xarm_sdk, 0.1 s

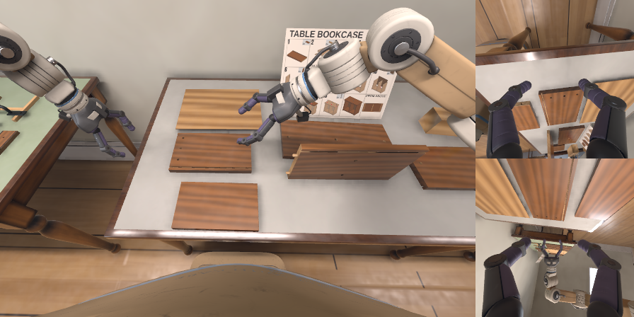R 433 -8 200, 9 73 -68, -100 3 -9, 79, tips 0 -48 146, 0 47 146. L 460 344 102, 9 -25 -96, 99 -2 10, 79, tips 0 48 146, 0 -47 147. Base. Head 1 55. Camera 97 2 539, 56 0 -83, 1 -100 0
right.set_servo_cartesian([432.5, -7.6, 200.3, -172.1, 46.5, -85.8])
right.set_gripper_position(529)
right.move_thumb(0.0, -48.0, 146.4)
right.move_index(0.0, 47.1, 146.5)
left.set_servo_cartesian([460.4, 344.4, 102.3, 174.1, 14.5, 87.2])
left.set_gripper_position(532)
left.move_thumb(0.0, 48.1, 145.8)
left.move_index(0.0, -47.4, 146.7)
base.move(0.0, 0.0, 0.0)
head.move(0.6, 55.4)

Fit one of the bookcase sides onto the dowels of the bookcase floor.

right.set_servo_cartesian([442.7, -21.9, 178.9, -168.2, 38.3, -84.7])
right.set_gripper_position(540)
right.move_thumb(0.0, -49.0, 146.2)
right.move_index(0.0, 48.3, 146.4)
left.set_servo_cartesian([464.7, 321.1, 105.8, 170.6, 14.9, 86.8])
left.set_gripper_position(537)
left.move_thumb(0.0, 48.4, 145.8)
left.move_index(0.0, -48.5, 146.7)
base.move(0.0, -0.2, 0.0)
